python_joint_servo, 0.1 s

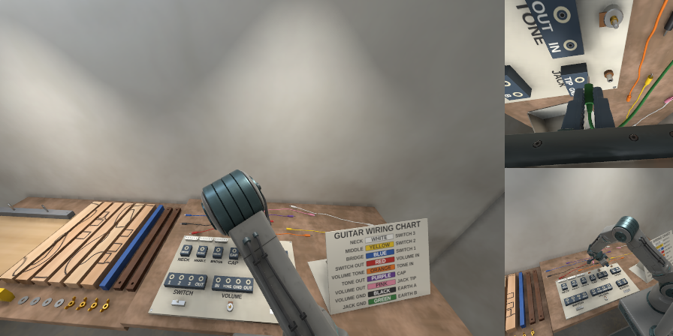R joints -51 41 -25 109 -18 51 136, 479 132 104, 3 -56 -83, 100 -3 5, 11. Torso joints 586. Base. Camera 13 155 770, 85 5 -53, 6 -100 0
arm.servo_j([-0.894, 0.711, -0.436, 1.904, -0.321, 0.883, 2.372])
arm.gripper.move(0.011)
torso.move(0.586)
base.move(0.000, 0.000, 0.000)

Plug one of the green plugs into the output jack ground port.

arm.servo_j([-0.851, 0.743, -0.451, 1.964, -0.384, 0.877, 2.329])
arm.gripper.move(0.000)
